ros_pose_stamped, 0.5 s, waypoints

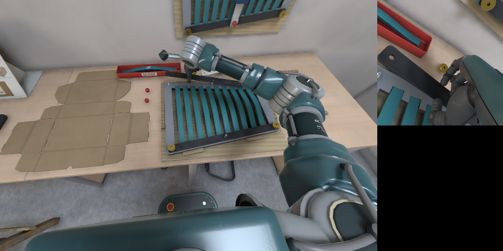R 647 -65 62, 0 0 -100, 99 -14 0, 15, tips 18 26 107, 17 66 108, 6 45 63, -10 43 56, -22 42 51. Base. Head -6 60. Camera 120 -9 533, 49 -5 -87, -10 -100 0
pose: {position: {x: 0.6467, y: -0.0652, z: 0.0622}, orientation: {x: 0.757, y: 0.654, z: 0.002, w: 0.000}}
gripper: {position: 0.0147}
thumb: {thumb_x: 0.0175, thumb_y: 0.0258, thumb_z: 0.1068}
index: {index_x: 0.0174, index_y: 0.0663, index_z: 0.1082}
middle: {middle_x: 0.0062, middle_y: 0.0447, middle_z: 0.0630}
ring: {ring_x: -0.0099, ring_y: 0.0432, ring_z: 0.0558}
little: {little_x: -0.0219, little_y: 0.0417, little_z: 0.0510}
base: {forward: 0.0000, left: 0.0000, turn_left: 0.000}
head: {pan: -0.100, tilt: 1.051}

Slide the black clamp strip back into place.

pose: {position: {x: 0.6401, y: -0.0640, z: 0.0608}, orientation: {x: 0.748, y: 0.663, z: -0.001, w: 0.002}}
gripper: {position: 0.0000}
thumb: {thumb_x: 0.0172, thumb_y: 0.0293, thumb_z: 0.1047}
index: {index_x: 0.0185, index_y: 0.0593, index_z: 0.1053}
ring: {ring_x: -0.0100, ring_y: 0.0426, ring_z: 0.0560}
little: {little_x: -0.0215, little_y: 0.0417, little_z: 0.0510}
base: {forward: 0.0000, left: -0.0001, turn_left: 0.000}
